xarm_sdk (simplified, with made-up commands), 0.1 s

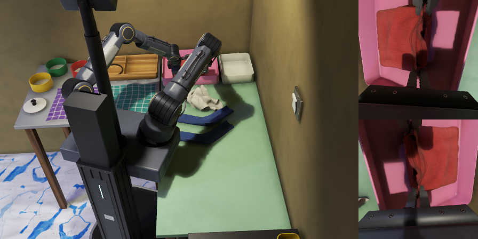R 687 -163 39, 40 22 -89, 84 29 45, 7. L 644 -42 38, 45 7 -89, -84 -29 -45, 6. Base. Camera -1040 -708 1368, 68 28 -68, 33 -94 -6
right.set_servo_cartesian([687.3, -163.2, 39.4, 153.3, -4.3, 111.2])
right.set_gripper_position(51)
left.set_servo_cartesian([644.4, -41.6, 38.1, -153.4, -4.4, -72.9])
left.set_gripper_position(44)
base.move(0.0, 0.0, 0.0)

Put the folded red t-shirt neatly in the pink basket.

right.set_servo_cartesian([683.5, -164.9, 37.4, 153.8, -4.4, 111.2])
right.set_gripper_position(34)
left.set_servo_cartesian([641.6, -43.1, 36.3, -153.9, -4.3, -72.9])
left.set_gripper_position(33)
